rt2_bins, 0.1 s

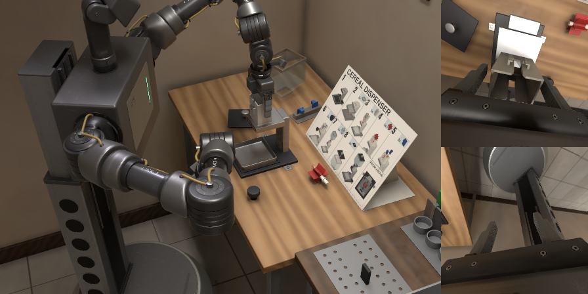R 281 -115 184, -46 28 -85, -52 -85 0, 68. L 448 275 222, 0 0 -100, 47 -88 0, 96. Base. Camera 597 -1283 1342, -14 76 -64, 99 14 -5

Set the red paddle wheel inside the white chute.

0 128 128 128 128 128 128 97 128 128 138 128 128 128 32 128 128 128
